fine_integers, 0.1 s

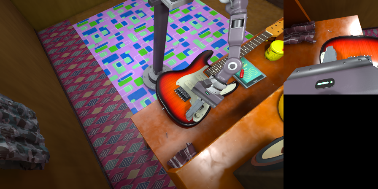R 680 -274 63, 15 -61 -78, -97 -25 0, 0. Camera 796 -532 695, -43 16 -89, 46 89 -6
67991,-27425,6346,20781,-16134,7319,0

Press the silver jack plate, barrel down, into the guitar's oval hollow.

67986,-27421,5195,20799,-16134,7292,0
